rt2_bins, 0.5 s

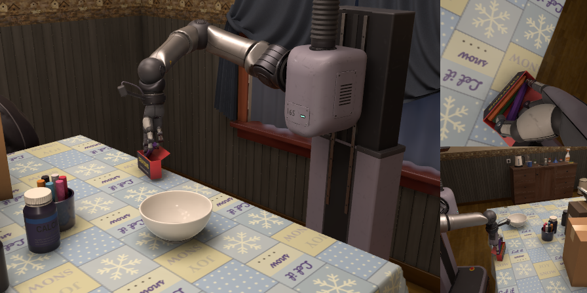R 432 -206 81, 19 71 -68, -18 -66 -73, 32, tips 24 34 101, 24 121 81, 4 36 95, -8 31 49. Camera 970 908 534, -52 -78 -34, -83 55 0

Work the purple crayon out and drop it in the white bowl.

0 126 122 138 161 117 127 162 128 128 128 128 128 128 128 128 128 128 128 128
